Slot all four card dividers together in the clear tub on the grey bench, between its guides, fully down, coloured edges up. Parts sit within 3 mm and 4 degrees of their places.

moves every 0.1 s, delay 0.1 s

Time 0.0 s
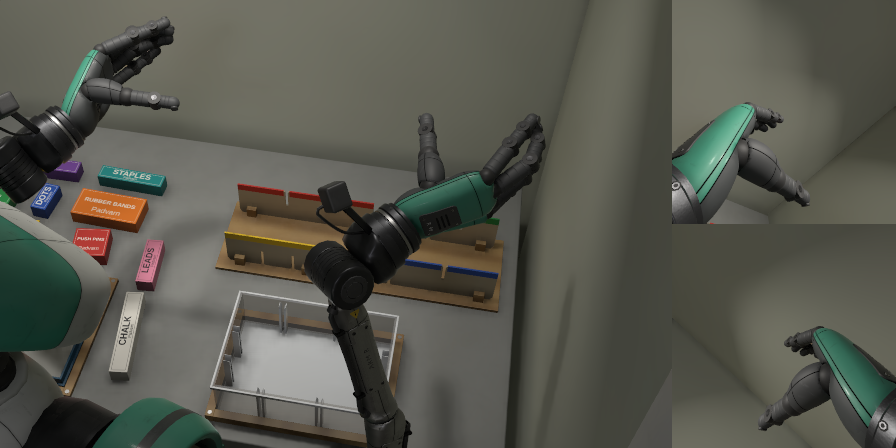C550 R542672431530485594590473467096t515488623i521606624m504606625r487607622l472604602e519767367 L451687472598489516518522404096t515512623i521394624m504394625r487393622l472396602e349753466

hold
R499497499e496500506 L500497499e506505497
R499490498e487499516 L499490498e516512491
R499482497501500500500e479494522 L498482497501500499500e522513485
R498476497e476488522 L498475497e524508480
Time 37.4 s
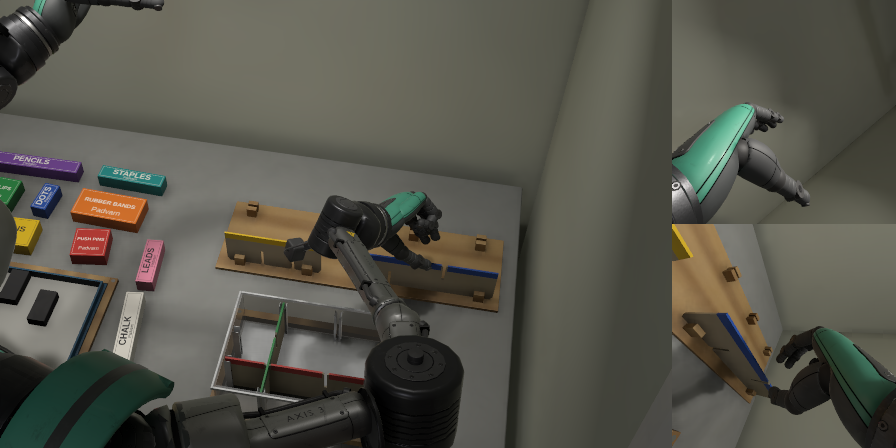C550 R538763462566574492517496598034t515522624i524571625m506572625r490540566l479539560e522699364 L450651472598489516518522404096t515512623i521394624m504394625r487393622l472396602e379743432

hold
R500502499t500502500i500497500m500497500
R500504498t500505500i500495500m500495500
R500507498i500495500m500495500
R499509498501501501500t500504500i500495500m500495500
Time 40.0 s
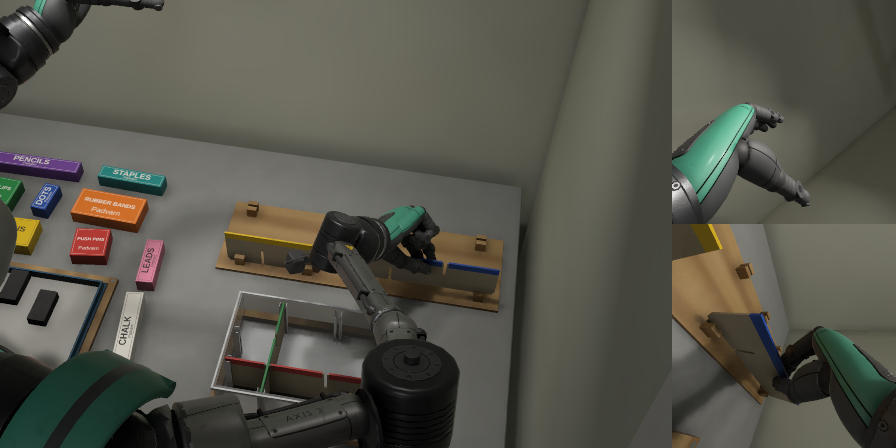C550 R538767461566575492518495598000t515538624i524552626m507551625r490541560l479540555e522700363 L450651472598489516518523404096t515512623i521394624m504394625r487393622l472396602e379743432

R500465500e504484495
R500469500
R500476500
R500484500
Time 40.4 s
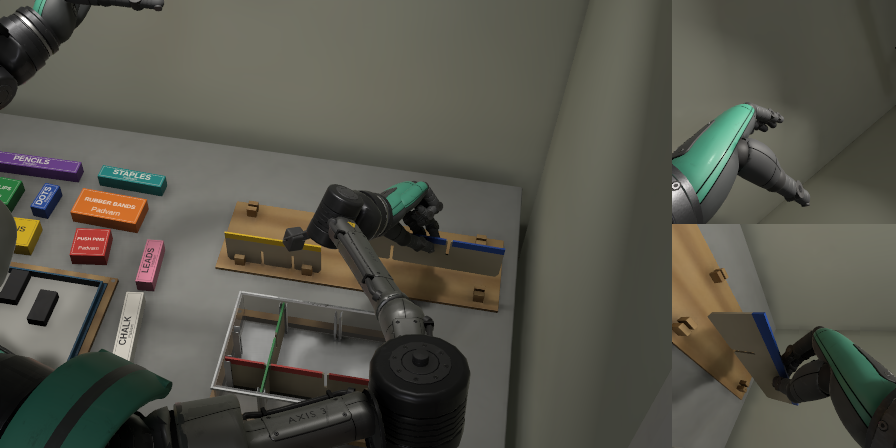C550 R538754461566575492518495598000t515538624i524552626m506552626r490542559l478541554e524695361 L450651472598489516518522404096t515512623i521394624m504394625r487393622l472396602e379743432

R499492501
hold
R500500500
hold
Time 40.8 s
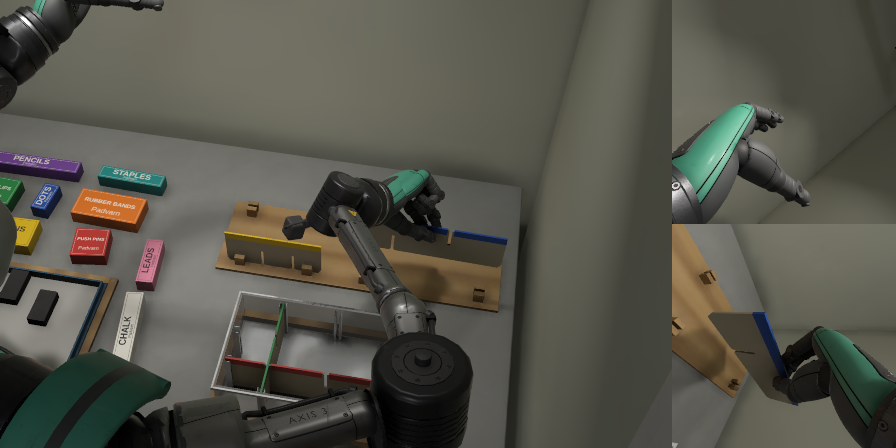C550 R538751461566575492518495598000t515538624i524552626m506552626r490542559l478541554e524694361 L451651472598489516518522404096t515512623i521394624m504394625r487393622l472396602e379743432

R499500499
R495499496
R490498492
R482497485499500499500
R474497479
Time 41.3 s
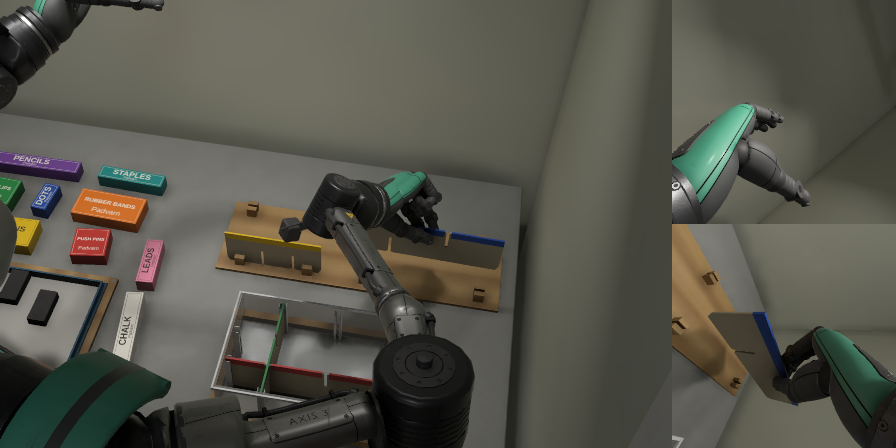C550 R536750459566575492518495598000t515538624i524552626m506552626r490542559l478541554e524694360 L451651472598489516518522404096t515512623i521394624m504394625r487393622l472396602e379743432

R466497474499499500500e503496489
R461497470
R459498468498500500500
R458500467498500500500
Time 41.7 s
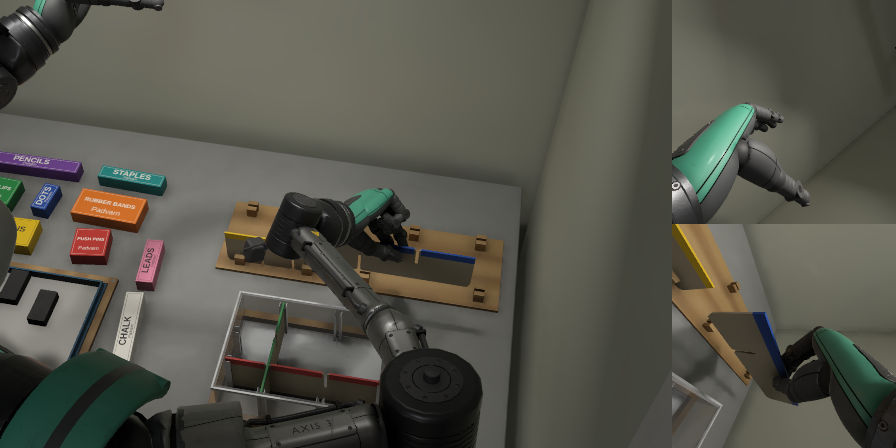C550 R521749448566574492516496599000t515538624i524552626m506552626r490542559l478541554e526694354 L450651472598489516518523404096t515512623i521394624m504394625r487393622l472396602e379743432

R458501468498500500500
R459503468498500500500e500502501
R464503471498500500500e499502504
R469503476e499503505
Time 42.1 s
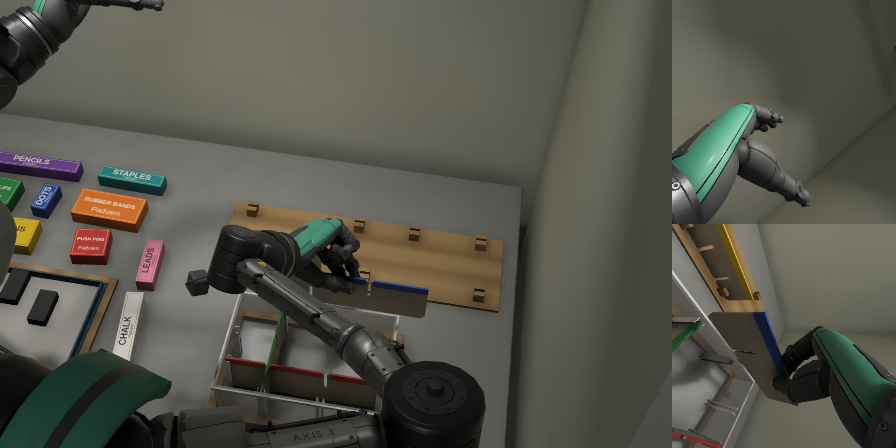C550 R505750434567574491516498599000t515538624i524552626m506552626r490542559l478541554e526695354 L451651472598489516518523404096t515512623i521394624m504394625r487393622l472396602e379743432

R477503482e498503506
R485502488499500500500
R493502494
R497501498
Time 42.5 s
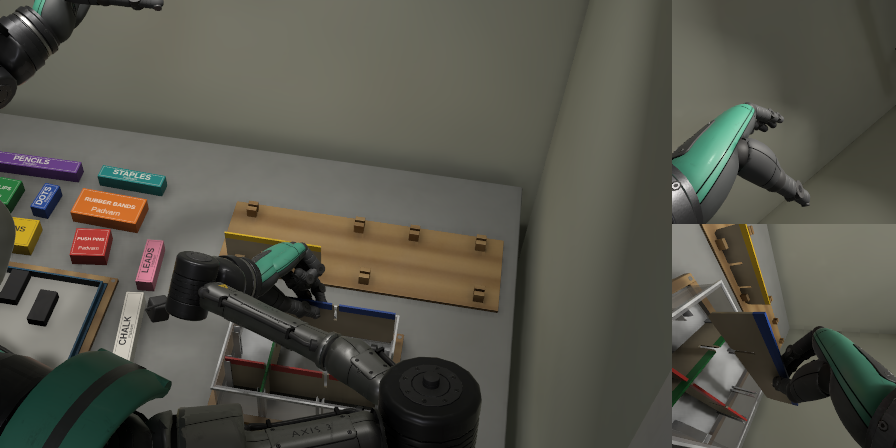C550 R497751427567574490516499599000t515538624i524552626m506552626r490542559l478541554e525696355 L450651472598489516518523404096t515512623i521394624m504394625r487393622l472396602e379742431

hold
hold
R500501500
R500503501
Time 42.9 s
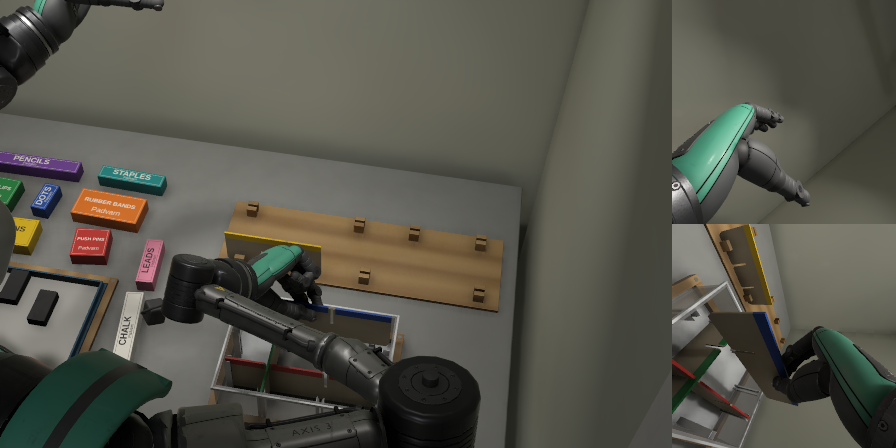C550 R496751427567574490516499599000t515538624i524552626m506552626r490542559l478541554e525696356 L451651472598489516518522404096t515512623i521394624m504394625r487393622l472396602e379742431

R500506501
R501508500500499501500
R501509500
R500510500
